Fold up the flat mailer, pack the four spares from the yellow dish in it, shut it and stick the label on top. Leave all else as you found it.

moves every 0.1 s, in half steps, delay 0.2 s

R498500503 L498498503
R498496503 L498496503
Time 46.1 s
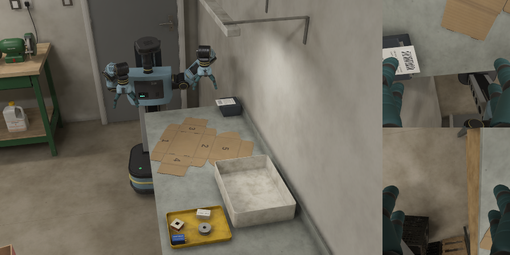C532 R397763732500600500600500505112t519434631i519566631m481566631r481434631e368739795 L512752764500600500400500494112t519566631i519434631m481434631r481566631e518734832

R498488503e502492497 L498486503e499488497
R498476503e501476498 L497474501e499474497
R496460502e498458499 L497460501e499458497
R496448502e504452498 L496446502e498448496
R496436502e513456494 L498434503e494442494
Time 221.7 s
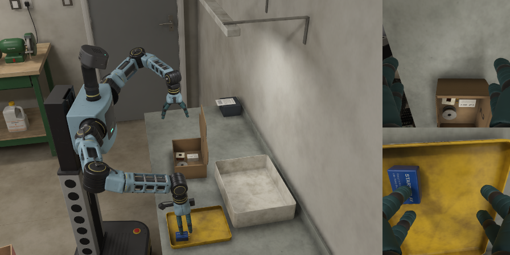C532 R483793532507599510486491599083t518450631i519550631m481549631r481450631e405719517 L470762699500600500600500510112t519566631i519434631m481434631r481567631e418702756

R505412433480500514500t500500499
R504428438482502515500
R503458463
R498484487495500504500
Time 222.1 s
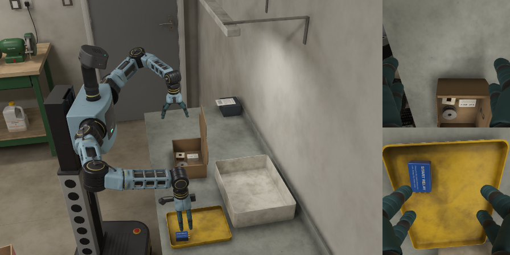C532 R484783527504600505486496599083t518451632i519550631m481549631r481450631e406718517 L469762699500600500600500510112t519566631i519434631m481434631r481567631e418702756

hold
hold
hold
R489518498t500512500i500488500m500488500r500512500
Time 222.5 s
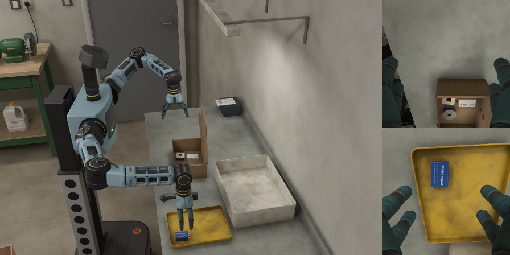C532 R484778522500600500487500599083t518451631i519550631m481549631r481450631e408716518 L469762699500600500600500510112t519566631i519434631m481434631r481567631e418702756

R483536497t500510501i500487501m500487501r500513501
R477550496t500504500i500496500m500496500r500504500
R479554497t500503500i500496500m500496500r500504500
R483556497t500512499i500484498m500484498r500516498e496504500
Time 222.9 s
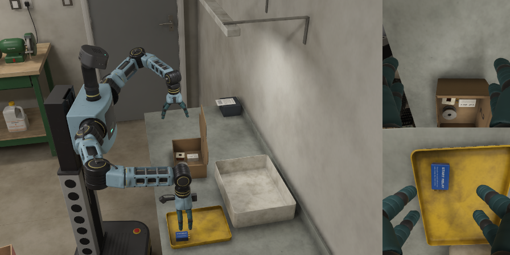C532 R483780522500600500487500599067t518459631i519542631m481542631r481458631e407717518 L469762699500600500600500510112t519566631i519434631m481434631r481567631e418702756

R488558500t500503500i500497500m500497500r500503500
R495556501t500509499i500486498m500486498r500514498
R497552501t500496500i500505500m500506500r500495500
R497542501m500506500
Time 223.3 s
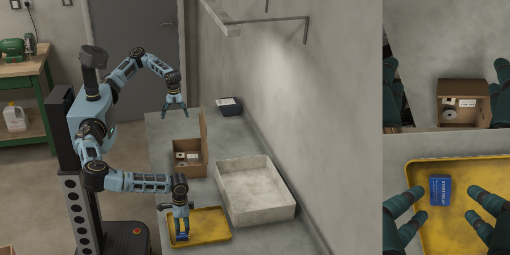C532 R480791521500600500487500599051t518466631i519533631m481533631r481467631e406718517 L469762699500600500600500510112t519566631i519434631m481434631r481567631e418702756

R497532501
R497520501r500496500
hold
hold
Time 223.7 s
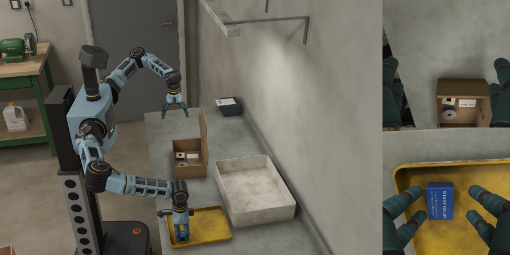C532 R480798521500600500487500599056t518463631i519536631m481536631r481464631e407719518 L469762699500600500600500510112t519566631i519434631m481434631r481567631e418702756

hold
Rt500506500i500494500m500494500r500506500
Rt500512500i500488500m500488500r500512500
Rt500512500i500488500m500488500r500512500
Rt500512500i500488500m500488500r500512500
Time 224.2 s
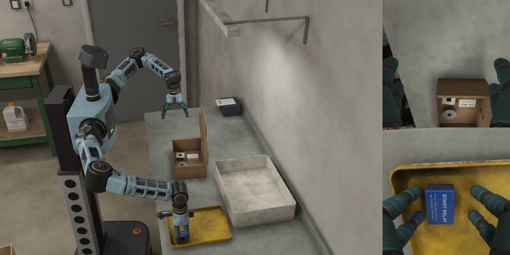C532 R480799521500600500487500599056t518464631i519536631m481537631r481464631e407720518 L469762699500600500600500510112t519566631i519434631m481434631r481567631e418702756

Rt500512500i500488500m500488500r500512500
Rt500502499i500496499m500496499r500503499
Rt500506497i500487495m500489496r500511496
Rt500512495i500478491m500480492r500520492
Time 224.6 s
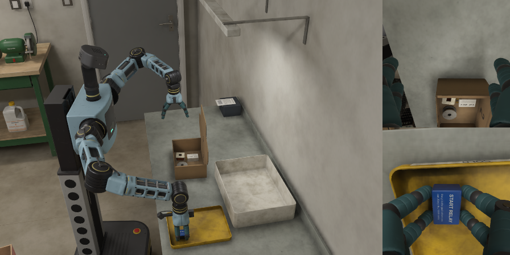C532 R480799521500600500487500599030t518478632i519524632m481523632r481477632e407720518 L469762699500600500600500510112t519566631i519434631m481434631r481567631e418702756

R499496502t500515495i500476491m500477491r500523491
R499486502
R499466502
R498418503
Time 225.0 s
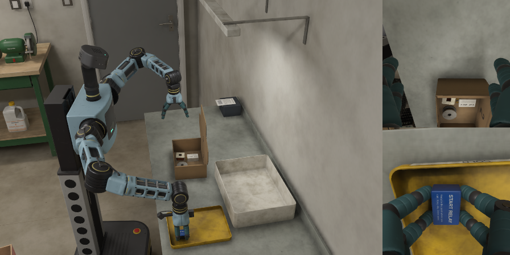C532 R480799521500600500487500599028t518478630i519522631m481522631r481477631e407720518 L469762699500600500600500510112t519566631i519434631m481434631r481567631e418702756

R498372511
R502350540
R507360578500502500500
R514404622
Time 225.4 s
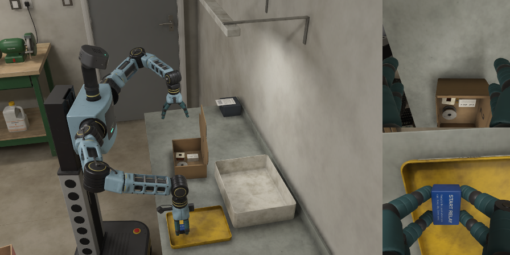C532 R480788521500600500487500599028t518478630i519522631m481522631r481478630e405718517 L469762699500600500600500510112t519566631i519434631m481434631r481567631e418702756

R518446655499504502500
R520480674
R521494682
R519498685502502501500
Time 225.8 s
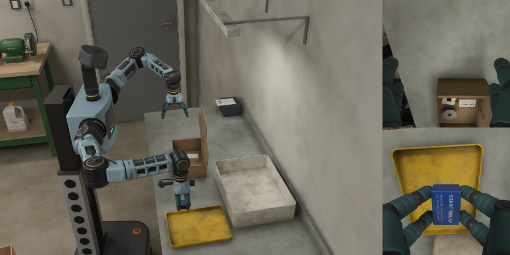C532 R483770538500600500488500599028t518478630i519522631m481522631r481478630e408714519 L469762699500600500600500510112t519566631i519434631m481434631r481567631e418702756

R519500685e593470567
R519500685503502499500e597472580
R519500685503502499500e596472594
R519498685
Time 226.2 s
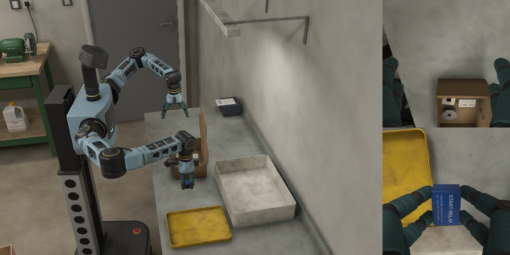C532 R487769572499600499489501599028t518478630i519522631m481522631r481478630e426708530 L469762699500600500600500510112t519566631i519434631m481434631r481567631e418701756

R521496684
R521498684
R521504682
R516526670
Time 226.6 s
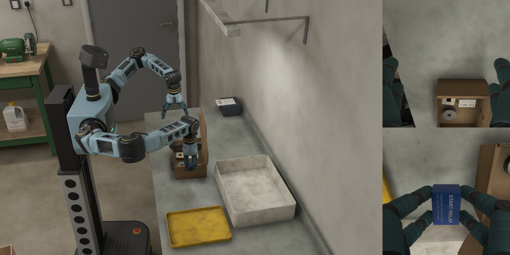C532 R491769602499600499490501600028t518478630i519522631m481522631r481478630e442705549 L469762699500600500600500510112t519566631i519434631m481434631r481567631e418702756

R513558647
R508604600
R505638551
R500632516
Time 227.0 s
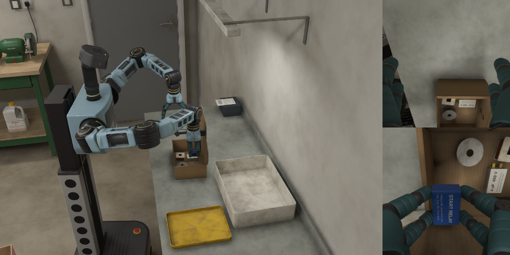C532 R494773627499600499490501600028t518478630i519522631m481522631r481478630e449707566 L469762700500600500600500510112t519566631i519434631m481434631r481567631e418702756

R497602501
R497566498
R497542498
hold
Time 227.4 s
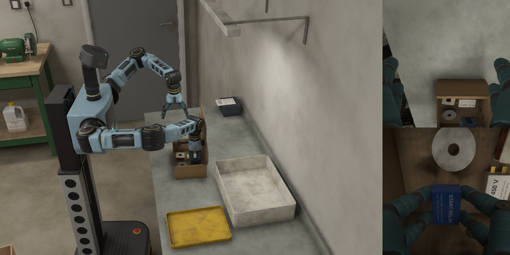C532 R495795633499600500490500600028t518478630i519522631m481522631r481478630e452719574 L470762700500600500600500510112t519566631i519434631m481434631r481567631e418702756

R498508499
hold
hold
hold
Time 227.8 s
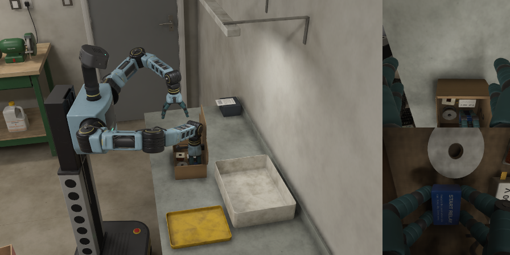C532 R495799633500600500490500600028t518478630i519522631m481522631r481478630e452720574 L469762700500600500600500510112t519566631i519434631m481434631r481567631e418702757

hold
hold
R498500496
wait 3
Rt500511497i500483494m500484494r500517494 Lt500494500i500506500m500506500r500494500
R498496499t500504499i500494498m500494498r500506498 Lt500488500i500512500m500513500r500487500
Rt500499500i500501500m500501500r500499500 Lt500489500i500512500m500512500
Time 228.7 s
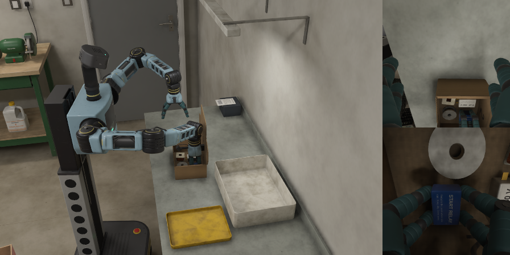C532 R495799633500600500490500600028t518478630i519522631m481522631r481478630e452720574 L469762700500600500600500510112t519566631i519434631m481434631r481567631e418702757

R498494499t500497500i500503500m500503500r500497500 Lt500489500i500511500m500511500r500489500
R498486499t500495500i500504500m500505500r500495500 Lt500489500i500511500m500511500r500489500
R495468497t500493500i500506500m500507500r500493500 Lt500489500i500512500m500512500r500489500
R481426496m500505500r500495500e495454485 Lt500490500i500511500m500511500r500489500
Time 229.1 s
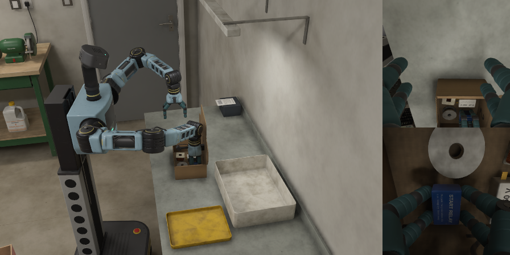C532 R495798633500600500490500600034t518475630i519525631m481525631r481475631e452720574 L469762700500600500600500510087t519551632i519448631m481448631r481552631e418702757

R467384492 Lt500489500i500511500m500511500r500489500
R457354482 Lt500489500i500511500m500512500r500489500
R453348465 Lt500489500i500512500m500512500r500488500
R462364431 Lt500488500i500512500m500512500r500488500
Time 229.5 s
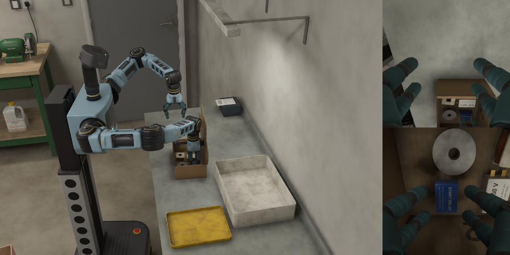C532 R492786633500600500490500600044t518469630i519530631m481530631r481470631e450710569 L469762700500600500600500510060t519537632i519461631m481461631r481539631e418702757

R472390402 Lt500487500i500512500m500512500r500488500
R484432416 Lt500487500i500513500m500513500r500487500
R491466448t500500501 Lt500488500i500513500m500513500r500487500
Lt500493500i500511500m500508500r500488500
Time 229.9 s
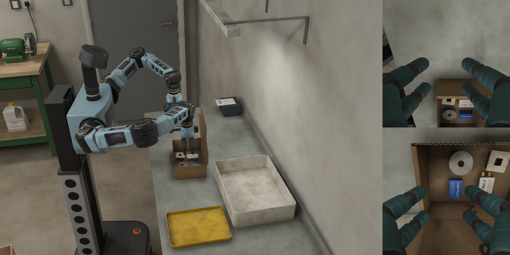C532 R486764622501600500490500600045t519469630i519530631m481530631r481470631e444701556 L469762700500600500600500510031t519522632i519475631m481475631r481526632e418702757

Lt500496499i500506499m500506499r500494499
Lt500496499i500504499m500504499r500496499
Lt500499500i500502500m500503500
R500492488500482500500t500512500i500489501m500489501r500511501 L507488488500496500500r500499500
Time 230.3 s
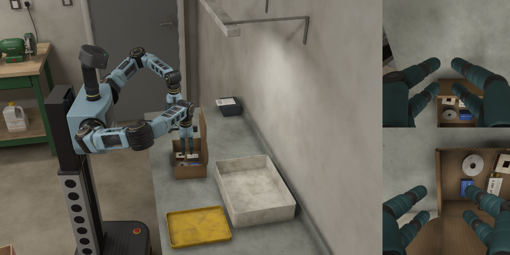C532 R486761618500600500490500600045t518469631i519530631m481530631r481470631e443701554 L469762700500600500600500510010t519513631i519486631m481486631r481514631e418702756

R505482473500448500500 L525470473500488500500t500501500
R508472458500418500500t500513499i500488500m500488500r500512500 L545452459500482500500
R511468451500400500500t500506500i500489500m500489500r500511500 L556444452500478500500
R513466447500394500500t500505500i500494500m500494500r500506500 L565444453500482500500
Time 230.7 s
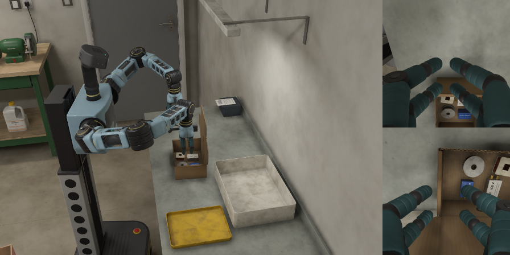C532 R486760617500600500481500598029t518478632i519524632m481523631r481476631e443701553 L471760698500600500599500512008t519512631i519488631m481488631r481513631e420700755

R512466449500392500500t500505500i500495500m500495500r500505500 L569450457
R514466453498392499500t500507497i500490496m500490496r500510496 L576458466498498499500
R517468459498392499500t500501499i500498499m500498499r500502499 L582468474499510497500e549486433
R531466467498398499500t500500501e501496505 L590474481499518497500
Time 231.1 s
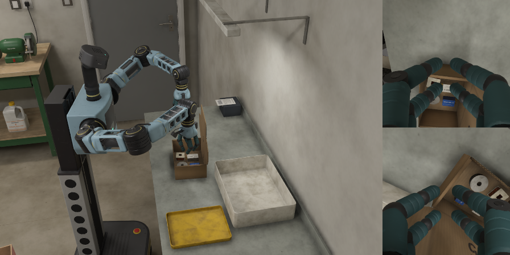C532 R489754607500600500424499565010t518487631i519514631m481513631r481486631e440702547 L483750690499600500597501523008t519512631i519488631m481488631r481513631e430694743

R553464478500408500500m500503502r500497502 L592478485499522497500
R582464495500426500500t500500501i500501501 L576484489499520497500
R606466516498442499500 L547492495
R598476527498462499500
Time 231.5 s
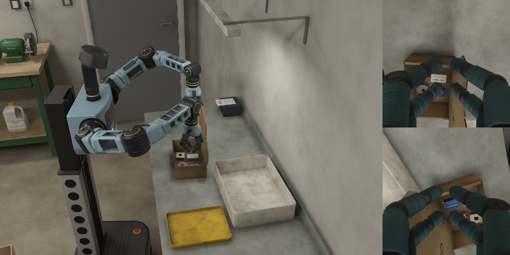C532 R495749602499600500401499513008t518488631i519512630m481512631r481488631e441702550 L498746686499600500599501514008t519512631i519488631m481488631r481513631e438694732

R562486525 L502500504501502498500
R525494512499492497500
hold
hold
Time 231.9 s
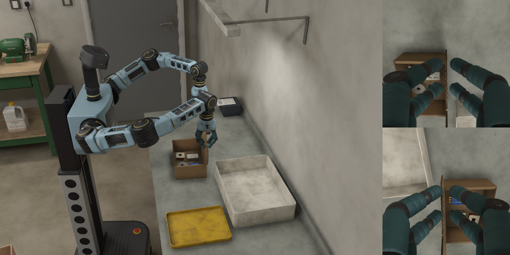C532 R510745605498600500400498491008t518488631i519512631m481512632r481487631e447702564 L503745686500600500600500510008t519512631i519488631m481488631r481513631e439694730

hold
hold
hold
R496500502 L499498502
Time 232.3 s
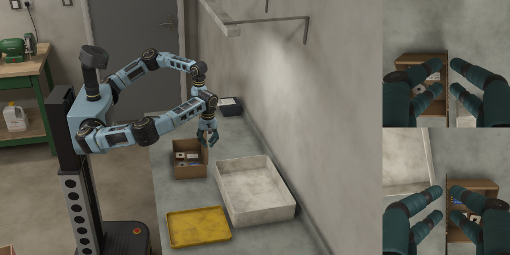C532 R510745605500600500400500490008t518488631i519512631m481512632r481487631e447702564 L502745686500600500600500510008t519512631i519488631m481488631r481513631e439694730

R496500502
hold
hold
R497498501 L497500501
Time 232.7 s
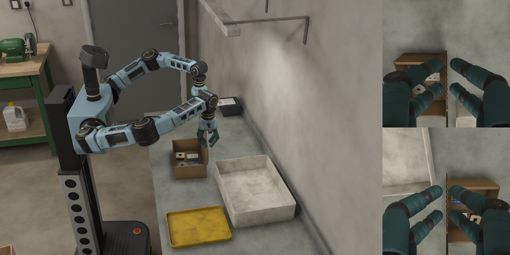C532 R511745605500600500400500490008t518488631i519512631m481512632r481487631e447702564 L503745686500600500600500510008t519512631i519488631m481488631r481513631e439694730

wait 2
R494526510 L498526487
R493552519 L500552477
R493570519 L500570477
R494568510500504500500 L498566487500496500500
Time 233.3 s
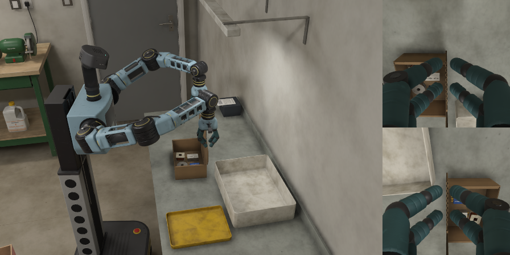C532 R510747606500600500400500491008t518488631i519512631m481512632r481487631e447703564 L503747685500600500600500510008t519512631i519488631m481488631r481513631e440695729

R486546504501526498500 L489544496500476500500
R478522501501550498500 L477520496498450499500
R468504502501570498500 L470504492498432499500
R466498506500576500500 L468498488500424500500
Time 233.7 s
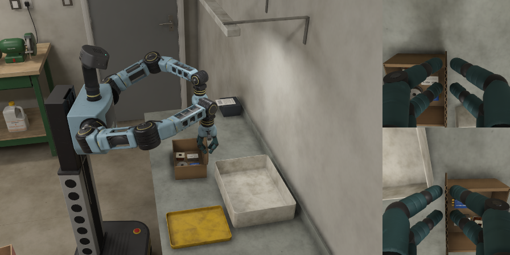C532 R510757608500600499400500494008t518488631i519512631m481512632r481487631e448706563 L503757683499600500599501513008t519512631i519488631m481488631r481513631e441698729

R468498507502578501500 L470498487500422500500e494482499
R471498511502578501500m500499499 L474498485500422500500
R473498514502580501500t500502499 L476498481500420500500m500501499
R473498519500580500500 L476498477500420500500t500497499m500502499
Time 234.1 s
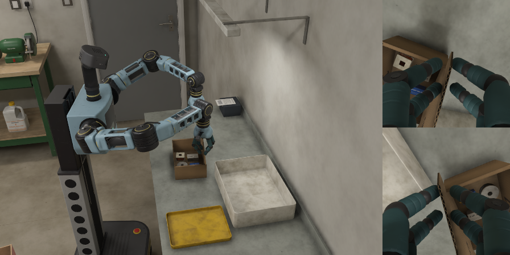C532 R505757609500600500406500535009t519486632i519512631m481513632r481487631e447706559 L498758682500600500586500552010t519514632i519488631m481487632r481513631e440696731

R473498521500578500500t500504498e499486506 L478498475500420500500t500495499
R477498524500578500500t500505498m500498499 L483498474500422500500m500503499
R480498526502578501500t500506498 L486498473499422502500t500494498
R484498528502580501500m500499500 L488500472499422502500m500503499
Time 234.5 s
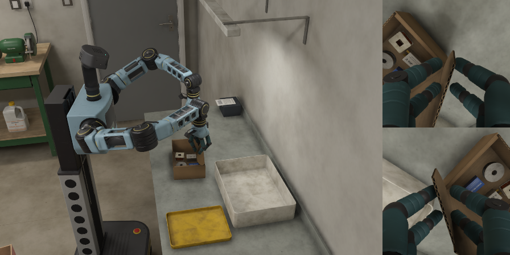C532 R501757612500600500436501577011t519485632i519512631m481513631r481487631e446703558 L494758678501600500549500587011t519515632i519488631m481486632r481513631e438692730

R485498529502580501500t500506498 L493500473500420500500
R490500529500580500500 L497500470500420500500m500499500
R493500531500578500500 L498498471500422500500m500499500e506486466
R496500530499574502500 L500500472500426500500e506486466
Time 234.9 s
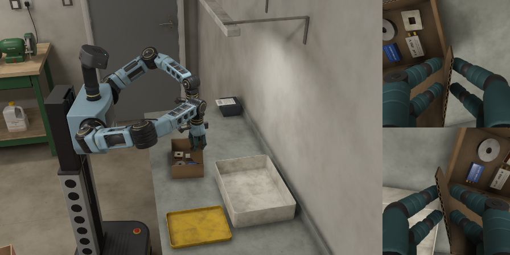C532 R498757616500600500471500596008t519488631i519512631m481512631r481487631e446702560 L493758674500600500511500599008t519512631i519488631m481489631r481513631e439691727

R498498522499552502500 L501500482500448500500e504490474
R497498512500528500500m500501500 L501500491498470499500
R498498503500510500500t500502500 L499498497498490499500
Rt500501500 L498498499t500499500
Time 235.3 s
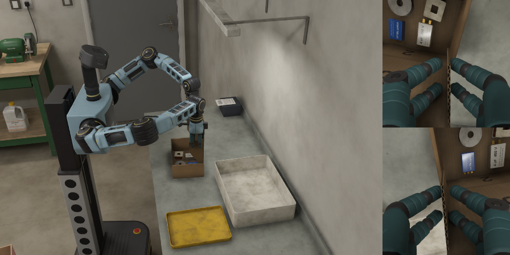C532 R498757620500600500514500599006t518490630i519512631m481511631r481487631e447701564 L493758669500600501467499595007t519511631i519488631m481488631r481513631e440688722

hold
Rm500502501
R497500501t501500500 Lt500499500
hold
Rm500501500 L497500498t500500499
Rt500500501
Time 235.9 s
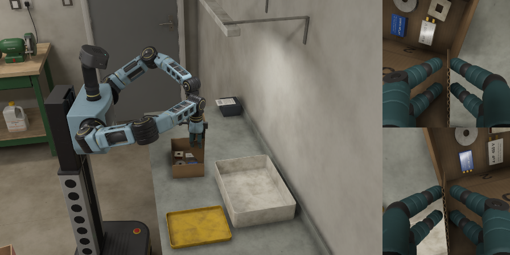C532 R498757621500600500517500599006t519489631i519512631m481512631r481487631e447701564 L494758669500600500465500594007t519511631i519488631m481488631r481513631e440688722

hold
Rt499500500 L496498500
Lt500499500r500499500
hold
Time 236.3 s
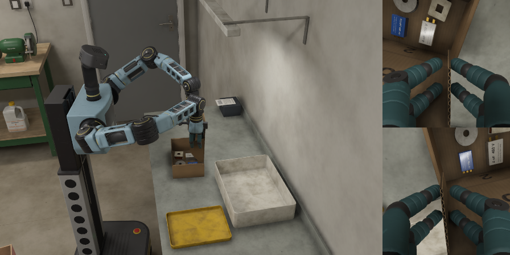C532 R498757621500600500517500599008t519488632i519512631m481513631r481487631e447701564 L493758669500600500465500594008t519512630i519488631m481488631r481513631e440688722

Rt500501499 Lt500499501
Rm500499500
R498474499t500489499i500512500m500512499r500489499 L499474502500502500500t500513500i500488500m500488500r500513500
R500430496501498498500t500477499i500521500m500524499r500480500 L500430504500504500500t500525499i500480500m500480500r500524499
R503410488504478498500t500476498m500524499 L502412513497524498500t500525498r500520499
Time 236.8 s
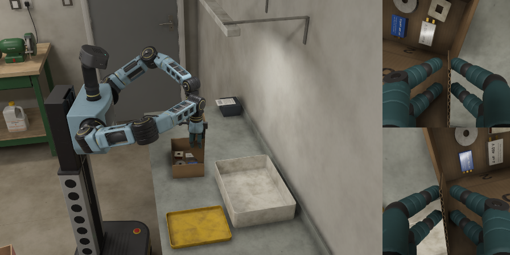C532 R498757621500600500517500599013t518484631i519514631m481515631r481485631e447701564 L493757669500600500465500594014t519515632i519486631m481486631r481515631e439688722

R503428479509446493500t500482498m500514500 L501428526492554493500t500518497r500510499
R507464469513418494500t500495500m500503500 L502464536487584490500t500504499r500502500
R512488460515402490500t500504501m500498500 L508488546487600487500t500495501
R515498458515398490500t500507501m500497500 L511498548487606487500t500492501
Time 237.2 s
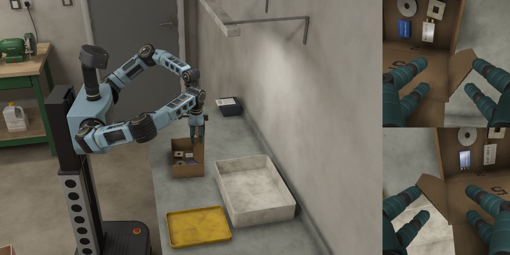C532 R499745619501600503499497600055t518460629i519532631m481536631r481469631e445697563 L494746671502600497483503598055t519540629i519469631m481469631r481533631e437685724

R514500457516396489500t500505501 L510500550487606487500t500494501
R511504458516396489500 L507502548487606487500
R511508458517396487500 L507506548485606486500
R513516454519398483500e492530467 L507514551483604481500e488542544
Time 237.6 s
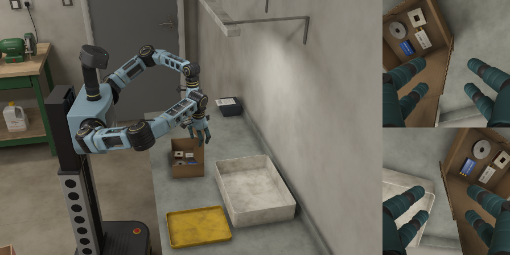C532 R502745611502599515437489577050t518467631i519533631m481533631r481468631e443702553 L496745680503599485549511586048t519533631i519468631m481468631r481532631e434692737

R515526451523400476500 L509526559480602472500e477546554
R517536447527402470500 L511536564476598465500
R516544445532404465500 L511546564472596460500
R516548449533406464500 L511548560473596459500
